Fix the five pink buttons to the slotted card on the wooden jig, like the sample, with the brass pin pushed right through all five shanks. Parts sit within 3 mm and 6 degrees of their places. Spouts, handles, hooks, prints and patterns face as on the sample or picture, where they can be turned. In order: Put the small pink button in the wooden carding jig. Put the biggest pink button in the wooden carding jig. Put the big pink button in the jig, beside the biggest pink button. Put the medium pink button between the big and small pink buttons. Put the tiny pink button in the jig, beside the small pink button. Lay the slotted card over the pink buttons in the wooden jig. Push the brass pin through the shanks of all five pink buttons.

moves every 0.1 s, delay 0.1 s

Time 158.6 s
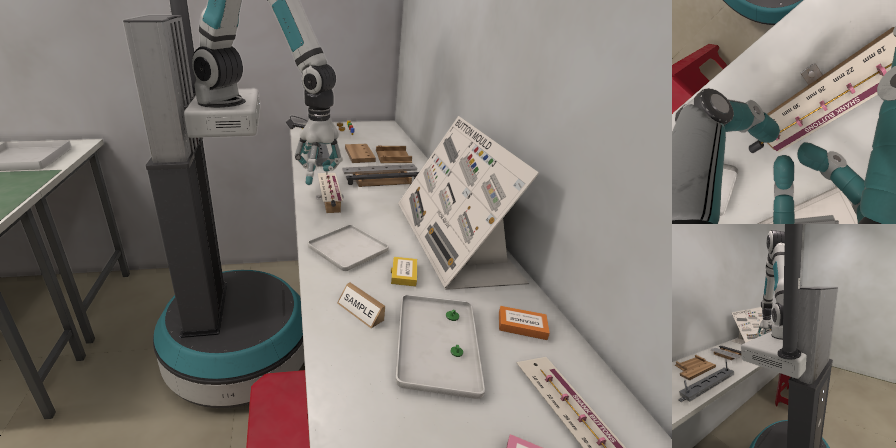C528 R483607544500600502599500510024t500480633i613463629m512516632r488516633l387463629e435463571

R482482529
R486486523499500500500
R491491515
R496496506
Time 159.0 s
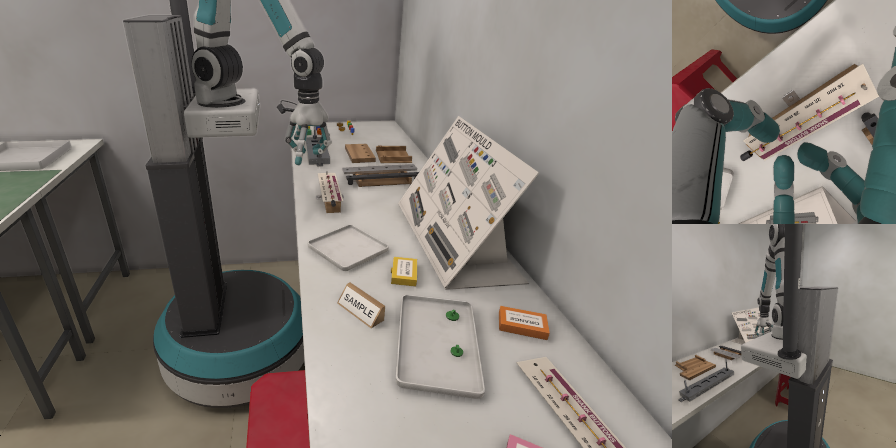C528 R476600556500600499599500510024t500480633i613463629m512516632r488516633l387463629e419457583

hold
hold
hold
hold
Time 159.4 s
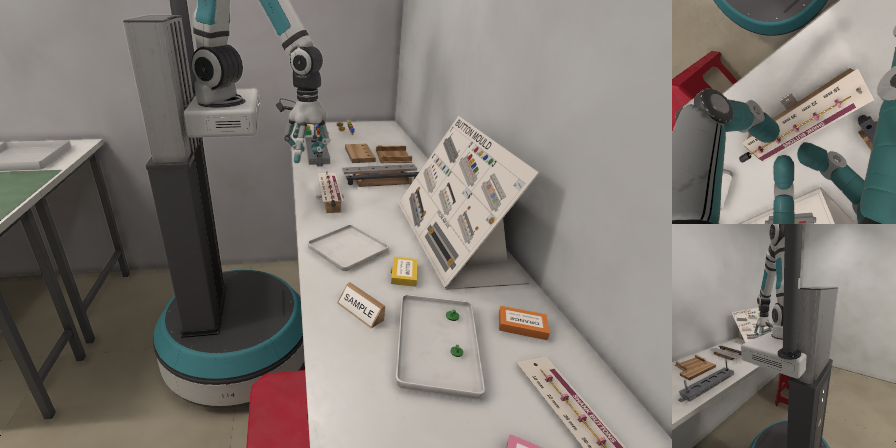C528 R476600556500600500599500510024t500480633i613463629m512516632r488516633l387463629e419457583

R500499498
hold
R500500499
hold
hold
